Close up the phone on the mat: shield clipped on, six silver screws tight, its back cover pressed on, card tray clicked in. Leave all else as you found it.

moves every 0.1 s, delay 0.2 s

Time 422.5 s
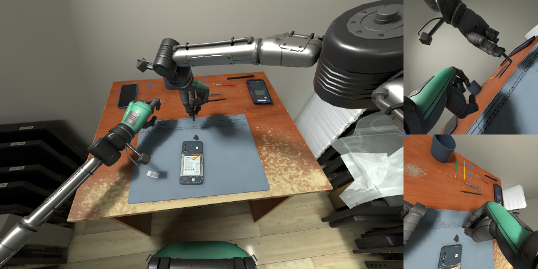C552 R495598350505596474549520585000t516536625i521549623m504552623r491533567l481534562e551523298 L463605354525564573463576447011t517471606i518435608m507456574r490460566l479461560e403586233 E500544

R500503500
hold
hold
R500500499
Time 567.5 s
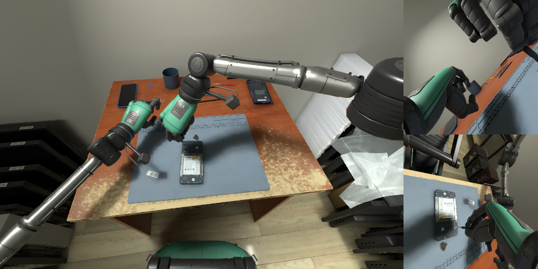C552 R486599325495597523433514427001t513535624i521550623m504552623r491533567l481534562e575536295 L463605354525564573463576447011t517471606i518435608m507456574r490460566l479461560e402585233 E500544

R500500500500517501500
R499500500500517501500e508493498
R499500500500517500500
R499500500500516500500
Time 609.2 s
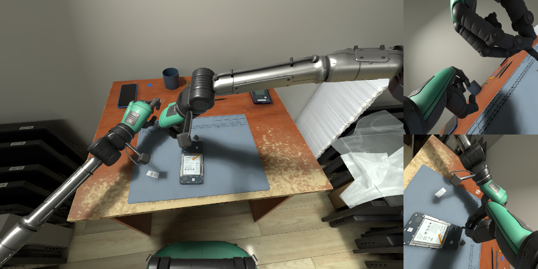C552 R485600326519597515406514530001t513535624i521550623m504552623r491533567l481534562e577522295 L463605355525564573463576447011t517471606i518435608m507456574r490460566l479461560e402585233 E500544

R499500501500518500500
R499500501500519500500e491498502
R500500501500519500500
R500500501500518500500
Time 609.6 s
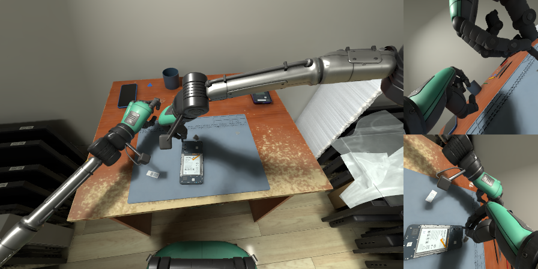C552 R485600326522597509417514553001t513535624i521550623m504552623r491533567l481534562e574522296 L463605355525564573463576447011t517471606i518435608m507456574r490460566l479461560e402585233 E500544

R500501501500518500500
R499500501500518500500
R499500501500519500500
R500500501500519500500
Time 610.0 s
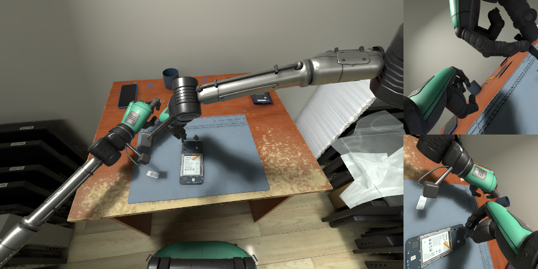C552 R485600326524597503433514573001t513535624i521550623m504552623r491533567l481534562e571523297 L463605355525564573463576447011t517471606i518435608m507456574r490460566l479461560e402586233 E500544

R500500501500518499500e487499502
R500500501500518499500
R500500501500517500500
R500501501500515500500
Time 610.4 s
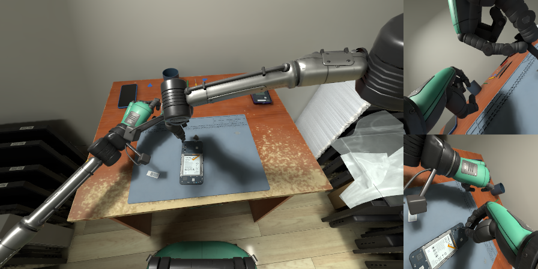C552 R485600326525597497454514588001t513535624i521550623m504552623r491533567l481534562e566523298 L463605355525564573463576447011t517471606i518435608m507456574r490460566l479461560e402586233 E500544

R500500501500512500500
R500500500500507500500
hold
hold
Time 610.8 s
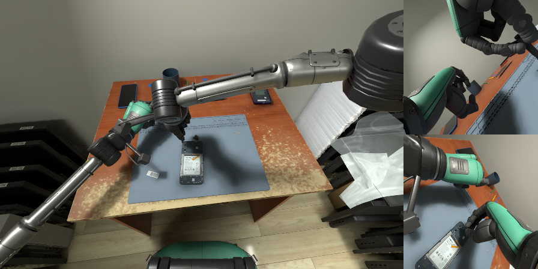C552 R485600327523597493469514594001t513535624i521550623m504552623r491533567l481534562e563524298 L463605355525564573463576447011t517471606i518435608m507456574r490460566l479461560e402586233 E500544

hold
R500500500500504500500
R501500500500509500500
R500500500500513500500
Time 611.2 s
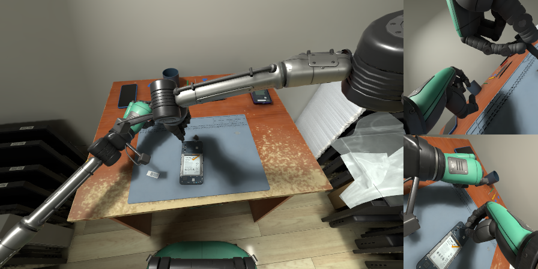C552 R485600327523597492473514595001t513535624i521550623m504552623r491533567l481534562e563524298 L463605355525564573463576447011t517471606i518435608m507456574r490460566l479461560e402586233 E500544

R500500500500516500500e489500501
R500500501499518500500
R501500502500518500500
R500500501500518500500
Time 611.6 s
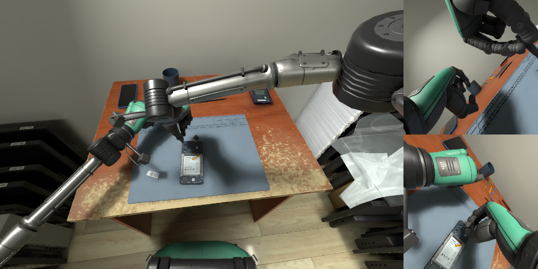C552 R485600327520597486495515599001t513535624i521550623m504552623r491533567l481534562e559525299 L462605355525564573463576447011t517471606i518435608m507456574r490460566l479461560e402586233 E500544

R500500500500517500500
R500500500500515500500
R500500500500511499500
R500500501500507499500
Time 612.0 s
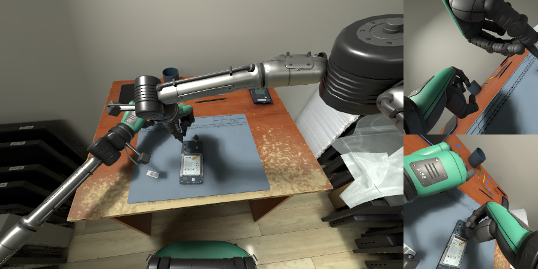C553 R485600327517597483517514597001t513535624i521550623m504552623r491533567l481534562e555526298 L463604354525564573463576447011t517471606i518435608m507456574r490460566l479461560e402585233 E500544

hold
hold
hold
hold
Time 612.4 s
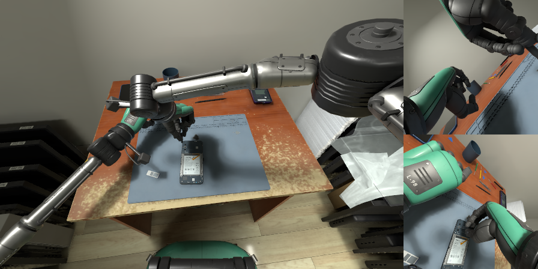C553 R485600327517597482521514597001t513535624i521550623m504552623r491533567l481534562e553527298 L463605354525564573463576447011t517471606i518435608m507456574r490460566l479461560e402585233 E500544

R501498500
R501497501500501500500
R501497501500498500500
R500497500500492500500e504494500
R500498499500481500500
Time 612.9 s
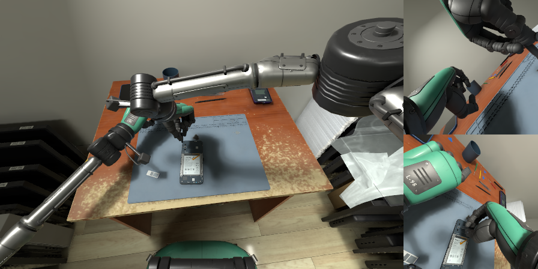C553 R485599327517597482522514597001t513535624i521550623m504552623r491533567l481534562e554527298 L463605354525564573463576447011t517471606i518435608m507456574r490460566l479461560e402585233 E500544

R499499498500471500500
R499499497500459500500e526492499
R499499497500450501500
R500500496500445501500e537492495
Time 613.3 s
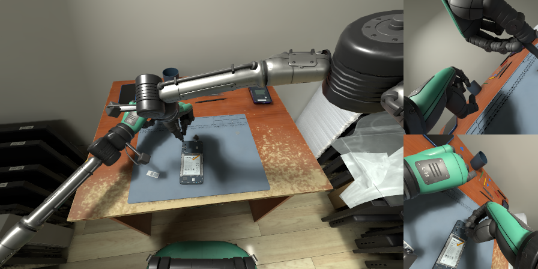C552 R485599327522597487492515599001t513535624i521550623m504552623r491533567l481534562e560524298 L463605354525564573463576447011t517471606i518435608m507456574r490460566l479461560e402585233 E500544

R501500496500444501500e534494494
R501499496500445501500e529496494
R502500497500446500500e525497494
R502499498500449501500e517495495
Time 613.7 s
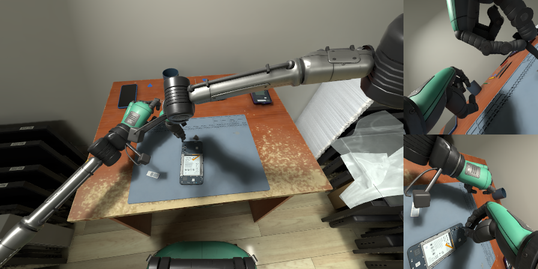C552 R485599326525597505427515566001t513535624i521550623m504552623r491533567l481534562e573522296 L463605355525564573463576447011t517471606i518435608m507456574r490460566l479461560e403586233 E500544

R502498499500453501500
R502500499500455501500
R502500499500455501500
R503500500500455501500
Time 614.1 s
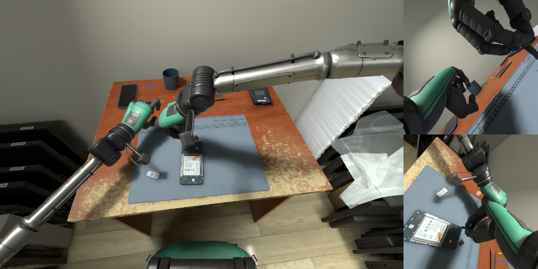C552 R486599325516597520401515505001t513535624i521550623m504552623r491533567l481534562e579523295 L463605355525564573463576447011t517471606i518435608m507456574r490460566l479461560e403586233 E500544

R503500500500451500500
R503501500500447500500
R503500500500444500500
R503500501500444500500e466510507
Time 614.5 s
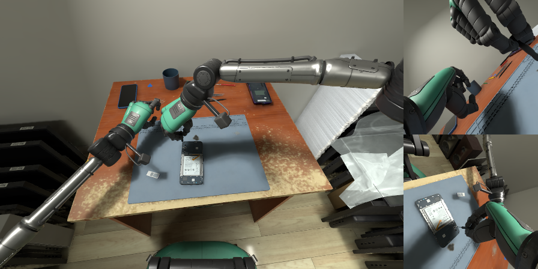C552 R486599326500597525419514444001t513535624i521550623m504552623r491533567l481534562e576533296 L463605355525564573463576447011t517471606i518435608m507456574r490460566l479461560e403586233 E500544

R502500502500451500500
R501500502500461500500
R501500501500478500500
R501501500501494499500
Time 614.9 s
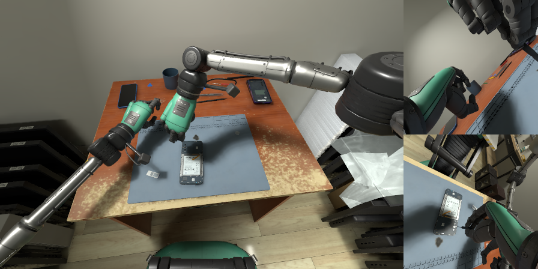C552 R487599326483597518475513404001t513535624i521550623m504552623r491533567l481534562e564536298 L462605355525564573463576446011t517471606i518435608m507456574r490460566l479461560e402586233 E500544

R500502499501504499500
R500501499500506499500
R500501500500505500500
R500500500
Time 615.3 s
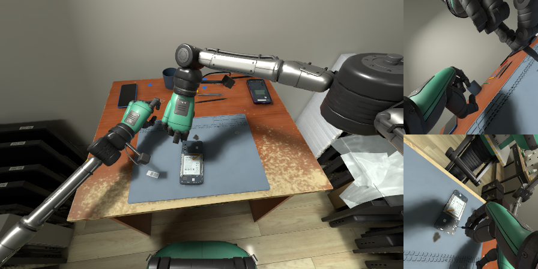C552 R487599326482597517484514402001t513535624i521550623m504552623r491533567l481534562e563536298 L463605354525564573463576447011t517471606i518435608m507456574r490460566l479461560e402585233 E500544

hold
hold
hold
hold
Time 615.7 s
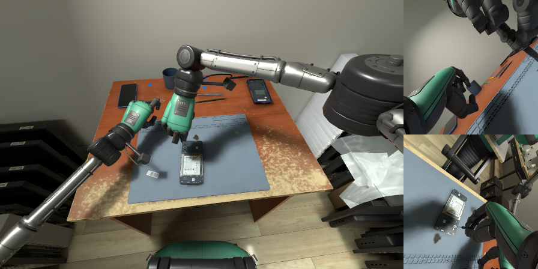C553 R487599326483597517481514403001t513535624i521550623m504552623r491533567l481534562e564536297 L463605354525564573463576447011t517471606i518435608m507456574r490460566l479461560e402585233 E500544

R500500500
R500501500
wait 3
R500499500
hold
R500498500500501500500
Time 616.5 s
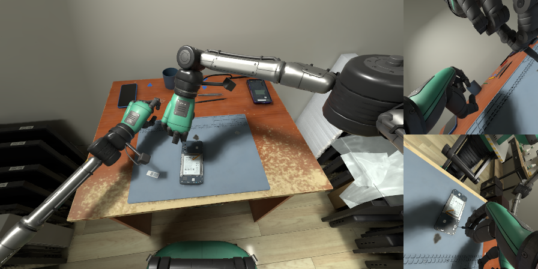C552 R487599326483597517481514403001t513535624i521550623m504552623r491533567l481534562e564537297 L463605354525564573463576447011t517471606i518435608m507456574r490460566l479461560e402585233 E500544

R500499500500502500500e501496500
R500499500500502500500
R500500499500502500500
hold
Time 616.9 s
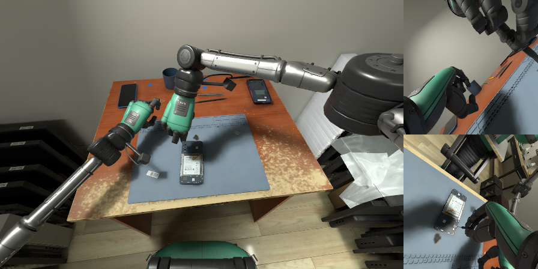C552 R487599326483597518479514403001t513535624i521550623m504552623r491533567l481534562e564535297 L463605354525564573463576447011t517471606i518435608m507456574r490460566l479461560e402585233 E500544

R501500500500501500500
hold
R500499500
hold
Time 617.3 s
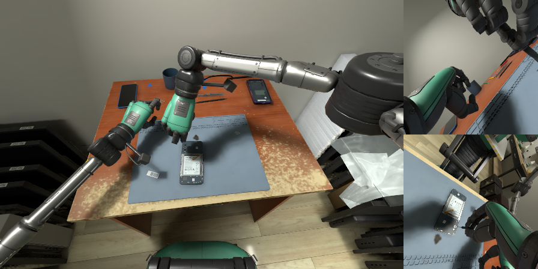C552 R487600326483597518477514404001t513535624i521550623m504552623r491533567l481534562e565536297 L463605355525564573463576447011t517471606i518435608m507456574r490460566l479461560e402586233 E500544

hold
R500500499500502500500
R500500499500504500500
hold
hold
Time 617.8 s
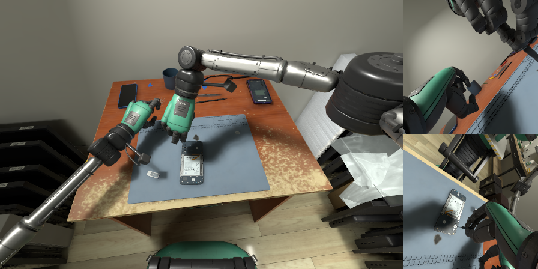C552 R487600326484597518475514404001t513535624i521550623m504552623r491533567l481534562e565536297 L463605355525564573463576447011t517471606i518435608m507456574r490460566l479461560e403586233 E500544

hold
hold
R500500500
hold
R500501500
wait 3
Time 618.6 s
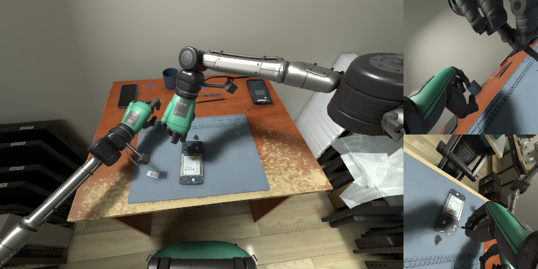C552 R487600326484597519474514404001t513535624i521550623m504552623r491533567l481534562e565536297 L463605355525564573463576447011t517471606i518435608m507456574r490460566l479461560e402586233 E500544

hold
hold
R500499500
R500498500
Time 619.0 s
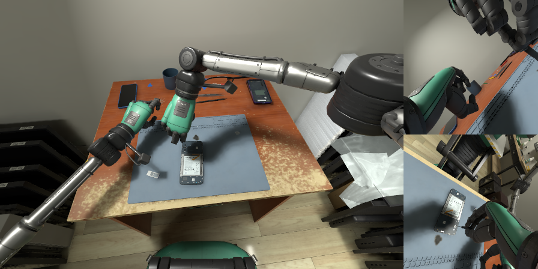C552 R487600326484597519474514404001t513535624i521550623m504552623r491533567l481534562e565536297 L463605355525564573463576447011t517471606i518435608m507456574r490460566l479461560e402586233 E500544

R500498500500501500500
R500499499500502500500
R500499499500502500500
R500500500500502500500
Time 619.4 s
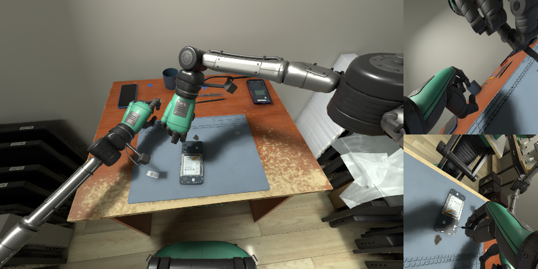C552 R487600326484597519473514405001t513535624i521550623m504552623r491533567l481534562e566536297 L463605355525564573463576447011t517471606i518435608m507456574r490460566l479461560e402586233 E500544

hold
R500500500500501500500
hold
hold
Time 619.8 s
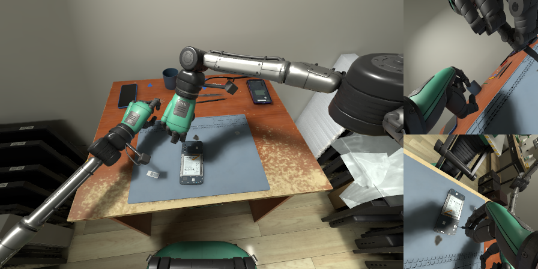C552 R487600326485597519471514405001t513535624i521550623m504552623r491533567l481534562e566536297 L463605355525564573463576447011t517471606i518435608m507456574r490460566l479461560e402586233 E500544

hold
hold
R500501500
hold
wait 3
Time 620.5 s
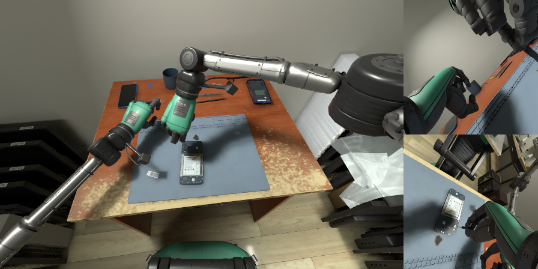C552 R487600326485597519471514405001t513535624i521550623m504552623r491533567l481534562e566536297 L463605355525564573463576447011t517471606i518435608m507456574r490460566l479461560e402586233 E500544

hold
R500501500
R500501500500501500500
R500501499500504500500
R500500499500508500500
R500500499500512500500
R500500500500515500500
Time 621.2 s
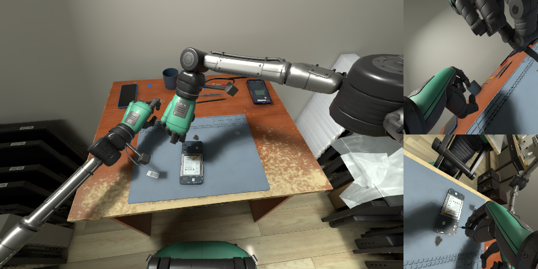C552 R487600326486597520466514407001t513535624i521550623m504552623r491533567l481534562e567536297 L463605355525564573463576447011t517471606i518435608m507456574r490460566l479461560e403586233 E500544

R499501500500516500500e510496499
R499500500500517500500
R499500499500517500500
R500500499500517500500
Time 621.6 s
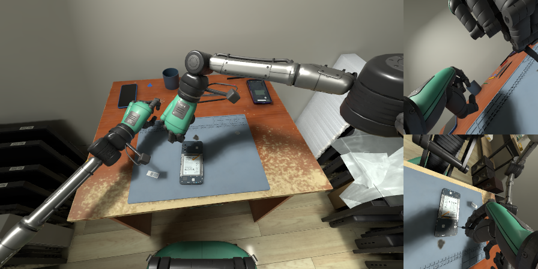C552 R486600326490597523447514417001t513535624i521550623m504552623r491533567l481534562e571535297 L463605355525564573463576447011t517471606i518435608m507456574r490460566l479461560e402586233 E500544

R499500499500517500500
R499500500500517500500
R499500500500516500500
R499500500500516500500e507493499
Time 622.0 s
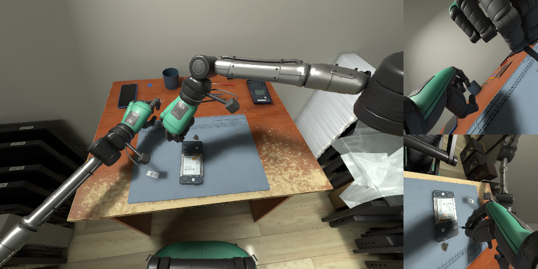C552 R486600325497597524426514434001t513535624i521550623m504552623r491533567l481534562e575534296 L463605355525564573463576447011t517471606i518435608m507456574r490460566l479461560e402585233 E500544

R499500500500516500500
R499500500500517500500
R499500500500517500500
R499500500500516501500
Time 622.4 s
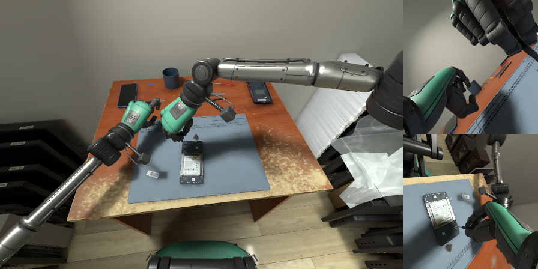C553 R486600325502597524415515450001t513535624i521550623m504552623r491533567l481534562e578531295 L463605354525564573463576447011t517471606i518435608m507456574r490460566l479461560e402585233 E500544

R499500500500514500500
R499500500500511500500e500492500
R499500500500506500500
hold
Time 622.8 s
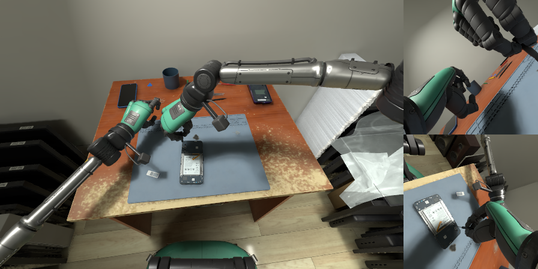C553 R486600325507597524406514468001t513535624i521550623m504552623r491533567l481534562e579529295 L463604354525564573463576447011t517471606i518435608m507456574r490460566l479461560e402585233 E500544

hold
hold
R500500500500504500500
R500500500500509500500
R500500500500514500500
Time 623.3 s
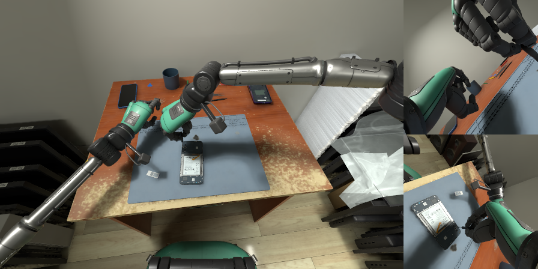C552 R486600325507597523406514470001t513535624i521550623m504552623r491533567l481534562e579528295 L463605355525564573463576447011t517471606i518435608m507456574r490460566l479461560e402586233 E500544

R499500500500517500500
R499500500500518500500
R499500500500518500500e496488501
R499500501500518500500
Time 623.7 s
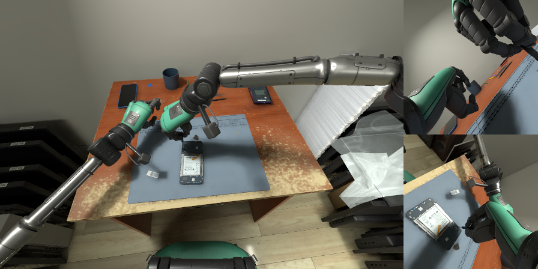C552 R486600325512597521402514489001t513535624i521550623m504552623r491533567l481534562e579525295 L463605355525564573463576447011t517471606i518435608m507456574r490460566l479461560e402586233 E500544

R498500500500519500500
R499500500500519500500
R499500501500519500500
R499500501500518500500
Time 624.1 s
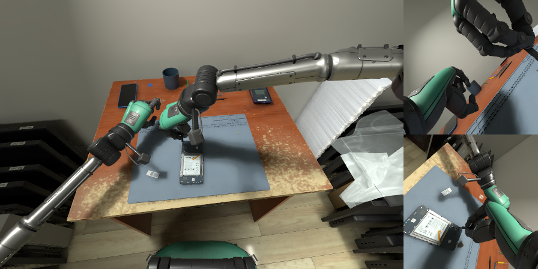C552 R486600325517597518402514515001t513535624i521550623m504552623r491533567l481534562e578521295 L463605355525564573463576447011t517471606i518435608m507456574r490460566l479461560e402585233 E500544

R499500501500518500500
R499500501500518500500
R499500500500519500500e492498502
R499500500500519500500
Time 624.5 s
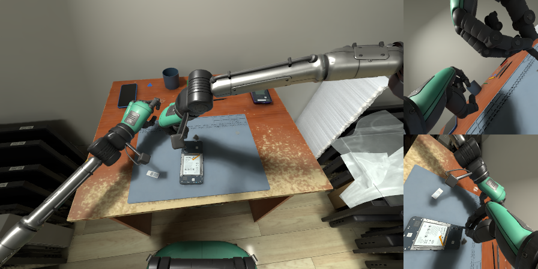C552 R485600326521597513409514539001t513535624i521550623m504552623r491533567l481534562e576521296 L463605355525564573463576447011t517471606i518435608m507456574r490460566l479461560e402585233 E500544

R500500501500518500500
R500501501500518500500
R500501501500518500500
R499500501500519500500
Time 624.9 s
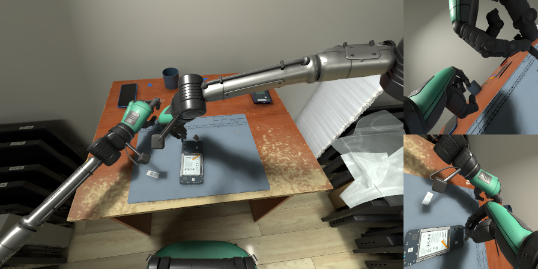C553 R485600326523597507422514561001t513535624i521550623m504552623r491533567l481534562e572521296 L463605354525564573463576447011t517471606i518435608m507456574r490460566l479461560e402585233 E500544

R500500501500519500500e488499502
R500500501500518499500
R500500501500518499500
R500501501500518500500
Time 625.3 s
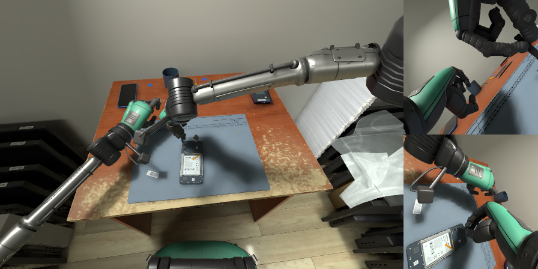C552 R485600326525597500443514581001t513535624i521550623m504552623r491533567l481534562e568521297 L463604355525564573463576447011t517471606i518435608m507456574r490460566l479461560e402585233 E500544

R500500501500518500500
R500500501500515500500
R500500501500512500500
R500501500500507500500
